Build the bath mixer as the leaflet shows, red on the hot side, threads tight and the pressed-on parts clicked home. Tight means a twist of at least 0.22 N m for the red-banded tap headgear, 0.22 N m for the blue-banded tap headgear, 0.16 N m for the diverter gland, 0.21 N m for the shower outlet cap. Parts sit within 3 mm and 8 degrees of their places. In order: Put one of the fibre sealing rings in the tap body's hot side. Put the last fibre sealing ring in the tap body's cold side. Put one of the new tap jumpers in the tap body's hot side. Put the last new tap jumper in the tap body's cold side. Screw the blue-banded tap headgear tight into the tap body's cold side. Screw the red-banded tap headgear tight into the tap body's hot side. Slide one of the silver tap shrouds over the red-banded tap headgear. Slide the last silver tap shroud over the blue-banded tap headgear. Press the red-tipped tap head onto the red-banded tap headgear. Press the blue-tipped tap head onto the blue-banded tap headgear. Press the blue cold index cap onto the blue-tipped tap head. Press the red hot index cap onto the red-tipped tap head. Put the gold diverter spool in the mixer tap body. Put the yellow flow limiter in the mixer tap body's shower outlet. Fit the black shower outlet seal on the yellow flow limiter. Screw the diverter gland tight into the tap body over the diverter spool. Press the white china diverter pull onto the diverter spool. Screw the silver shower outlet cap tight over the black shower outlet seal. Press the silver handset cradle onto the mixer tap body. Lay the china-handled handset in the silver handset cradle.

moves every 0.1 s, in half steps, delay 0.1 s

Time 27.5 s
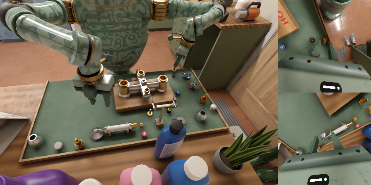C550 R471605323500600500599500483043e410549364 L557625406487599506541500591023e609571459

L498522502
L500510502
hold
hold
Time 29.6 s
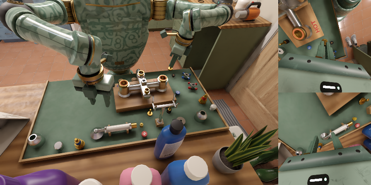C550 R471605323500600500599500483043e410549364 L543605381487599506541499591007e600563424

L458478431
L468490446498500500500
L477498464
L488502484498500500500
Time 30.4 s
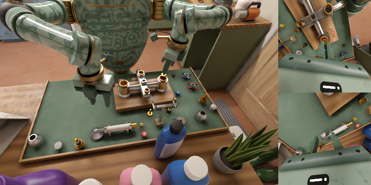C550 R471605323500600500599500483043e410549364 L534601366487599506541500591007e591560412

hold
L500508500
L500518500
L500518500
L500516502
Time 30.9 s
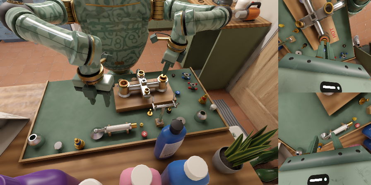C550 R471605323500600500599500483043e410549364 L534603366487599506541500591007e591562412

L500516502
L500518502
L500518502
L500518502
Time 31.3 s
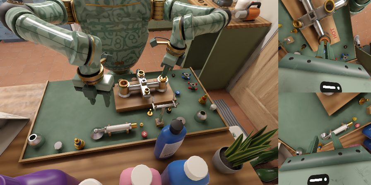C550 R471605323500600500599500483043e410549364 L534607366487599506541500591007e592564412

hold
hold
hold
L500500500500500500515
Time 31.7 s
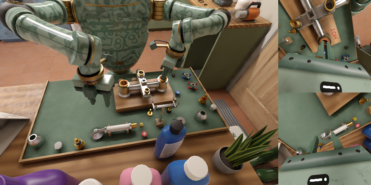C550 R471605323500600500599500483043e410549364 L534609366487599506541500591007e592565412

hold
hold
hold
R492498501500502500500 L500490502
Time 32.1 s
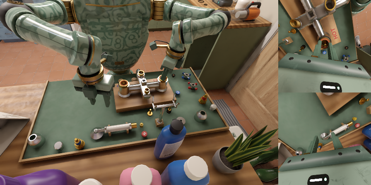C550 R471605323500600500599500483043e410549364 L534609366487599506541500591022e592565412

R476498498500506500500 L500474502
R451500492500512500500 L495466495499500496500
R427500487500518500500 L491472482497498491500
R409500486500522500500 L483486465494494485496
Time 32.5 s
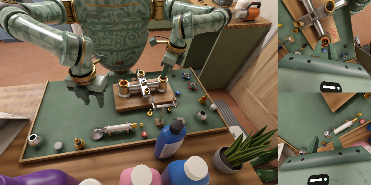C550 R459605321500600500596500473043e402548364 L533603363491600504540500592022e590561410

R401500485500524500500 L476500448489492478500
R398498482500526500500 L470512435488490474500
R398498482500526500500 L469518428487490470500
R397500484502524500500 L469522426487490468500
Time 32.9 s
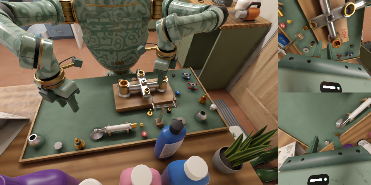C550 R440605317500600499590500457043e387549368 L528606351508600498534499594018e577556399

R399500484502524500500 L467524428487490468500
R401498483500524500500 L468528430488490470500
R407498484500524500500 L473534437488490472500
R423498488500520502500 L479538454491494478500
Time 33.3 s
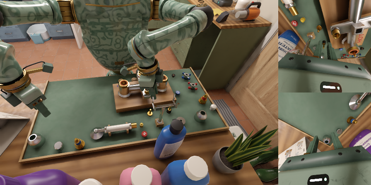C550 R418605313501600500581499441043e375550373 L521612336531595492526499596018e557555388

R445500491500514502500 L488538474494496489500
R468498495500508500500 L498530490497498495500
hold
R498498502 L500502502
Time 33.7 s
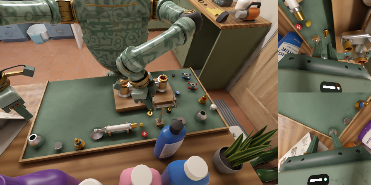C550 R410605312501600500577500436043e372550374 L520618332537593491524500597018e551558386

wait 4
R502498502
hold
hold
hold
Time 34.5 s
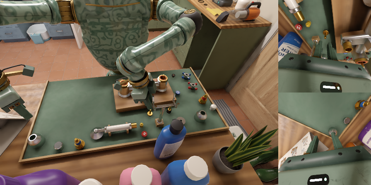C550 R410605312500600500577500436043e372550374 L520618332536593491525500597018e551558386

L500510500
L502522500
L502532500
L502534500
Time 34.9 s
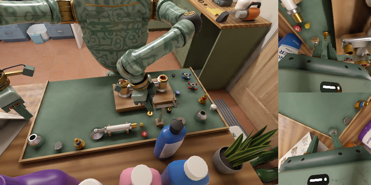C550 R410605312500600500577500436043e372550374 L520622332536593491524500597018e551561385

L500530500
L500520500
L500510500
hold
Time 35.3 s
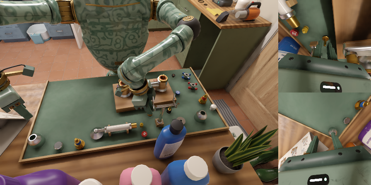C550 R410605312500600500577500436043e372550374 L520627332537593491525500597018e551564385

hold
L500498502500500500482
hold
hold
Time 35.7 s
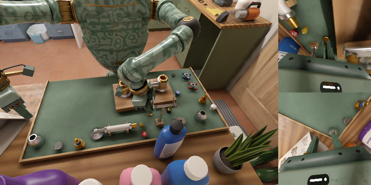C550 R410605312500600500577500436043e372550374 L520627332537593491525500597007e551564385

hold
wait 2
L500480502e504496503
L499460504
L490438511
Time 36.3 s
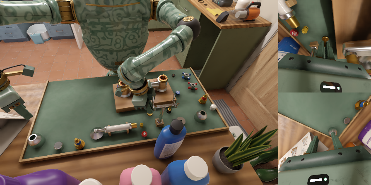C550 R410605312500600500577500436043e372550374 L520623332536593491525500597007e552562385

L479420519
L461414532
L447422544
L435442557
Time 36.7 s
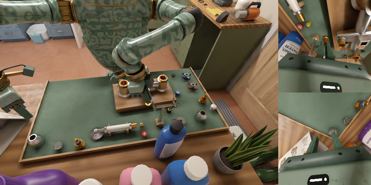C550 R410605312500600500577500436043e372550374 L512606338536593490525500597007e549550387

L425464565
L423480567e458488496
L426486561e458494496
L442494548e464502494
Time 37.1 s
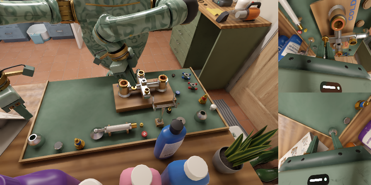C550 R410605312500600500577500436043e372550374 L498601350536593490525500597007e541546386

L460498534e476504496
L481500517e486502498
R502498500 L495498505
hold
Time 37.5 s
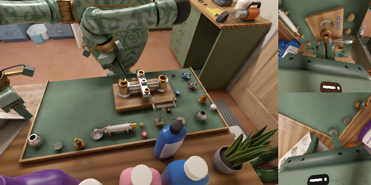C550 R410605312500600500577500436043e372550374 L490600356536593491525500597007e537547386

hold
hold
hold
L500508502
L500516500
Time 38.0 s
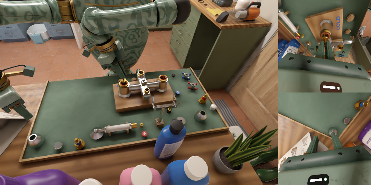C550 R410605312500600500577500436043e372550374 L490601356536593491525500597007e537547386

L500518500
L500516502
L500516502
L500518502
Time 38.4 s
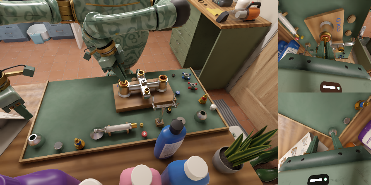C550 R410605312500600500577500436043e372550374 L490605356536593491525500597007e537550385

L500518502
L500516502
L502508502
L502502502
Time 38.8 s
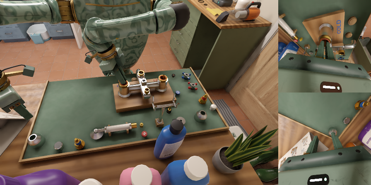C550 R410605312500600500577500436043e372550374 L490609356536593491525500597007e538552384

hold
L500500500
L500500500500500500515
hold
hold
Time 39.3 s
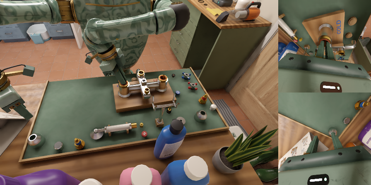C550 R410605312500600500577500436043e372550374 L490609356536593491525500597021e538552384

hold
R502498500 L500496502
R513502496500502500500 L500484502
R528508490500504500500 L504470501
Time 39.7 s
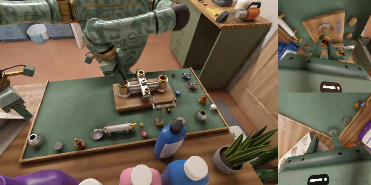C550 R411605311500600500576500435043e373550374 L490607356536593490525500597022e538551385

R547514483500508502500 L518468501502500502500
R566516476500512502500 L536476500503500505500
R580518470500512500500 L563486498503500509500
R586520469500514500500 L585496499502500512500
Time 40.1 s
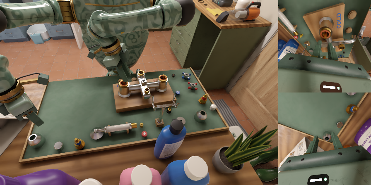C550 R427610305500600501570501429043e385552367 L500602355532595492525500597022e546548387

R590520467498514500500 L597502501504500515500e607520527
R588520467498514500500 L599502499506500515500e606524535
R582520470498514500500 L600504497506500515500
R573520471498512500500 L600506497504500515500
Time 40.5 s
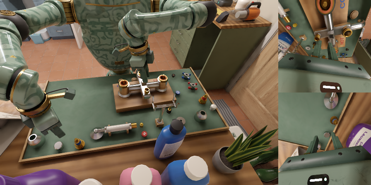C550 R443614300500600501563501423043e406557362 L519603355522597494525500597022e569552394

R556514478498508500500 L601502500504500515500
R536510487498506500500 L601502502504498515500
R515504492 L599502499504498513500
L598502497504500513500
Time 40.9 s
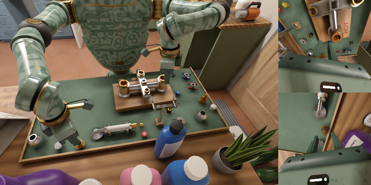C550 R452616296500600500559500420043e419561361 L541604355511599497525500597022e586556407

L593502498504500513500
L587502499504500513500
L567500500503500509500
L545500499501500506500
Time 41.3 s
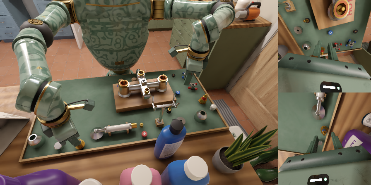C550 R452616296500600500560500420043e419561361 L561605355501600500525500597022e594558417

L520498499
hold
hold
hold
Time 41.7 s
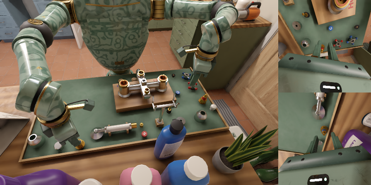C550 R452616296500600500559500420043e419561361 L562605355500600500525500597022e595558418

hold
hold
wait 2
R498514502
R495528503500502500500
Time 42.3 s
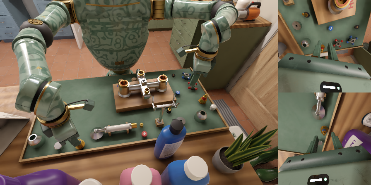C550 R452617296500600500560500420043e419561361 L562605355500600500525500597022e595558418

R495540503
R500542502
R502544500
R500542500
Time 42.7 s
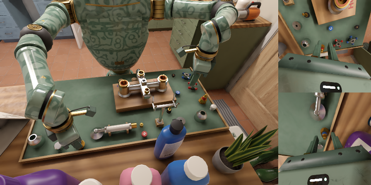C550 R451627296500600500559500419043e418566361 L562605355500600500525500597022e595558418

R500534502
R500524502
R500512500
hold
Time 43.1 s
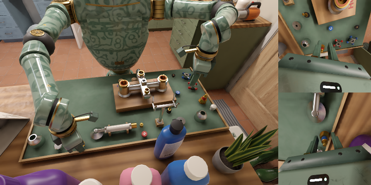C550 R451633296500600500559500419043e418569361 L562605355500600500525500597022e595558418

hold
R500498502500500500460
R500498502500500500460
R500498502500500500471
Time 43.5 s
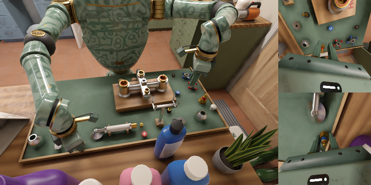C550 R451633297500600500559500419025e418569361 L562605355500600500525500597022e595558418

hold
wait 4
R500486502
R501472504500498500500
R509462518500488500500
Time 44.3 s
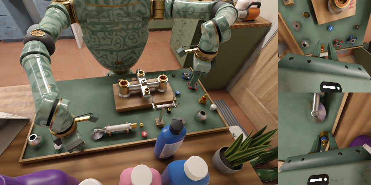C550 R452631297500600500559500419026e417568361 L562605355500600500525500597022e595558418

R522458538500474500500
R534452558500458500500
R542448571500448500500
R548450580502442500500
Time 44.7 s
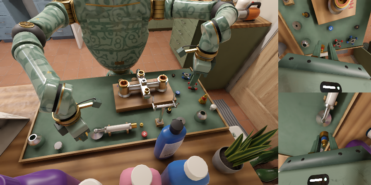C550 R458621307500600499579500439026e409559361 L562605355500600500525500597022e595558418

R550452583502440500500e485470506
R552454583502438500500e493472507
R552456583502436500500
R552458585502436500500
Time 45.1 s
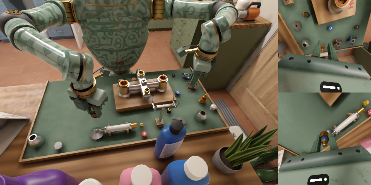C550 R468612322500600500597500475026e407552363 L562605355500600500525500597022e595558418

R552460585500438500500
R554464585500436500500
R554466585502436500500
R552474583502438500500
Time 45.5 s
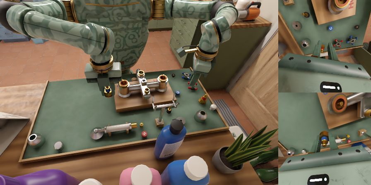C550 R479604340500600499597500522026e411545365 L562605355500600500525500597022e595558418

R547484576500442500500
R535490558500456500500
R522496538502472500500
R511498520502486500500
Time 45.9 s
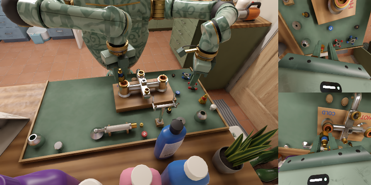C550 R488601354500600500583501556026e417543366 L562605355500600500525500597022e595558418

hold
hold
hold
R502510500500500498500
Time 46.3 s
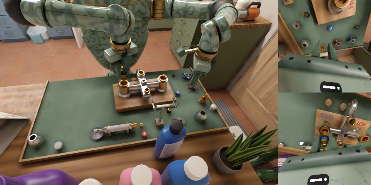C550 R489601356500600500580500560026e417543366 L562605355500600500525500597022e595558418

R502520500
R500524500
R500522500
R500520500
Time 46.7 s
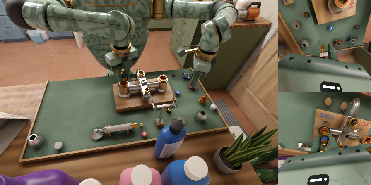C550 R490607356500600500580500560026e417546365 L562605355500600500525500597022e595558418

R500520502
R498512502
hold
hold
R500502500500544500500
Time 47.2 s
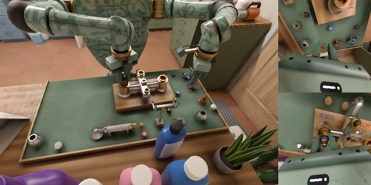C550 R490609356500600500580500560026e417547364 L562605355500600500525500597022e595558418

R500502500500588500500
R500502500500604500500
R500502500500606500500
R500502500500606498500e497522493
